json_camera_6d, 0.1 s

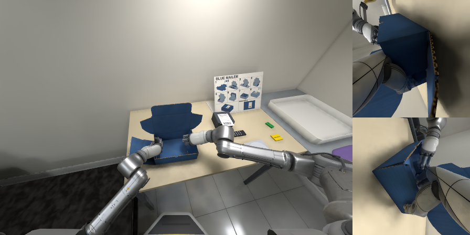R 92 143 731, -17 16 97, -98 10 -19, 36, tips 15 27 134, 25 79 135, 7 79 135, -11 77 131. L -130 153 725, -15 -33 93, -99 7 -14, 0, tips 17 -43 133, 25 -56 134, 7 -55 134, -11 -55 130. Base. Head 0 45. Camera 667, 0 -71 -71
{"right": {"position": [0.092, 0.143, 0.731], "rotation": [0.129, 0.982, -0.142, -0.977, 0.101, -0.187], "gripper": 0.036, "thumb": [0.015, 0.027, 0.134], "index": [0.025, 0.079, 0.135], "middle": [0.007, 0.079, 0.135], "ring": [-0.011, 0.077, 0.131]}, "left": {"position": [-0.130, 0.153, 0.725], "rotation": [0.017, 0.940, 0.340, -0.988, 0.067, -0.137], "gripper": 0.000, "thumb": [0.017, -0.043, 0.133], "index": [0.025, -0.056, 0.134], "middle": [0.007, -0.055, 0.134], "ring": [-0.011, -0.055, 0.130]}, "base": [0.000, 0.000, 0.000], "head": [0.000, 0.785]}

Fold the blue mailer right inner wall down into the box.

{"right": {"position": [0.094, 0.144, 0.735], "rotation": [0.197, 0.979, -0.057, -0.973, 0.188, -0.132], "gripper": 0.026, "thumb": [0.014, 0.033, 0.132], "index": [0.025, 0.073, 0.135], "middle": [0.007, 0.075, 0.135], "ring": [-0.011, 0.074, 0.131]}, "left": {"position": [-0.131, 0.158, 0.730], "rotation": [0.011, 0.931, 0.364, -0.988, 0.066, -0.139], "gripper": 0.000, "thumb": [0.022, -0.080, 0.112], "index": [0.020, -0.036, 0.125], "middle": [0.006, -0.045, 0.129], "ring": [-0.011, -0.051, 0.128]}, "base": [0.000, 0.000, 0.000], "head": [0.000, 0.784]}
